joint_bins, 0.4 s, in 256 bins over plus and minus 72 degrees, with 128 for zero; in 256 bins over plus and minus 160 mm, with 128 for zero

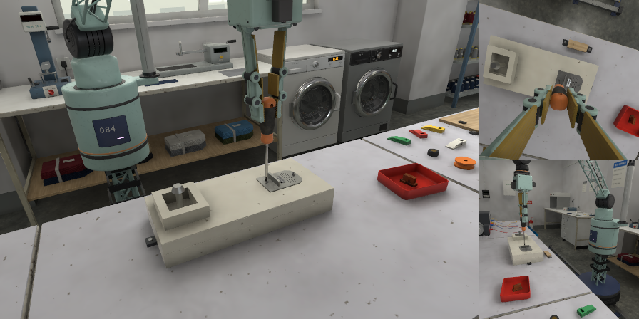R joints -19 43 79 0 58 -168, 882 291 251, 0 0 -100, -13 99 0, 31. Torso joints 146. Camera 1455 -29 461, -82 36 -45, 43 90 -5

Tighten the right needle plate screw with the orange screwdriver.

128 128 128 128 129 174 0 128
